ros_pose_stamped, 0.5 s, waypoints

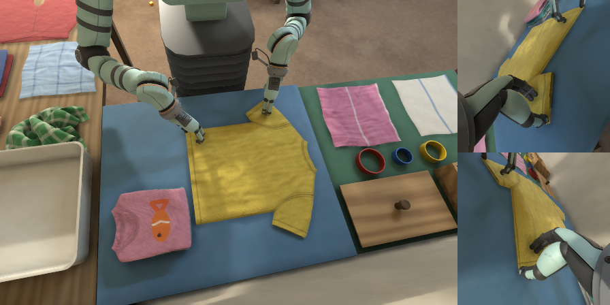R 410 -99 13, 0 0 -100, 67 75 0, 39, tips 13 13 104, 17 65 105, 3 65 105. L 331 163 13, 1 0 -100, -96 27 -1, 40, tips 12 -13 104, 18 -65 105, 4 -65 105. Base. Camera 758 -77 681, -37 12 -92, 17 98 6
right_pose: {position: {x: 0.4099, y: -0.0994, z: 0.0130}, orientation: {x: 0.357, y: 0.934, z: 0.001, w: 0.000}}
right_gripper: {position: 0.0393}
right_thumb: {thumb_x: 0.0129, thumb_y: 0.0132, thumb_z: 0.1041}
right_index: {index_x: 0.0175, index_y: 0.0650, index_z: 0.1050}
right_middle: {middle_x: 0.0035, middle_y: 0.0651, middle_z: 0.1046}
left_pose: {position: {x: 0.3311, y: 0.1634, z: 0.0132}, orientation: {x: -0.606, y: 0.796, z: -0.002, w: 0.004}}
left_gripper: {position: 0.0397}
left_thumb: {thumb_x: 0.0121, thumb_y: -0.0130, thumb_z: 0.1043}
left_index: {index_x: 0.0176, index_y: -0.0655, index_z: 0.1051}
left_middle: {middle_x: 0.0035, middle_y: -0.0652, middle_z: 0.1050}
base: {forward: 0.0000, left: 0.0000, turn_left: 0.000}

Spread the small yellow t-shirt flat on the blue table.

right_pose: {position: {x: 0.4126, y: -0.0971, z: 0.0107}, orientation: {x: 0.357, y: 0.934, z: -0.001, w: -0.001}}
right_gripper: {position: 0.0261}
right_thumb: {thumb_x: 0.0128, thumb_y: 0.0200, thumb_z: 0.1045}
right_index: {index_x: 0.0175, index_y: 0.0579, index_z: 0.1055}
right_middle: {middle_x: 0.0035, middle_y: 0.0592, middle_z: 0.1050}
left_pose: {position: {x: 0.3348, y: 0.1627, z: 0.0118}, orientation: {x: -0.605, y: 0.796, z: -0.001, w: 0.003}}
left_gripper: {position: 0.0265}
left_thumb: {thumb_x: 0.0126, thumb_y: -0.0198, thumb_z: 0.1044}
left_index: {index_x: 0.0176, index_y: -0.0583, index_z: 0.1051}
left_middle: {middle_x: 0.0035, middle_y: -0.0577, middle_z: 0.1051}
base: {forward: 0.0002, left: 0.0000, turn_left: 0.000}
